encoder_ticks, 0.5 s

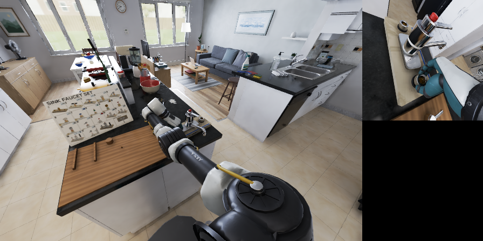R joints 61 11 27 -24 -111 126, 529 -433 59, 0 0 -100, -77 -64 0, 29, tips 15 23 124, 23 67 125, 6 68 125, -10 43 56, -22 42 51. Torso joints 419. Base. Head -42 38. Camera 60 -62 624, 58 -52 -63, -67 -74 0
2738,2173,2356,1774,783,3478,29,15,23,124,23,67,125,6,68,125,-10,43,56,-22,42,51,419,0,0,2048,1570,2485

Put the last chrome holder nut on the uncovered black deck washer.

2691,2170,2442,1753,776,3403,45,15,14,124,24,78,125,6,79,125,-10,42,58,-22,41,52,419,0,0,2048,1570,2485
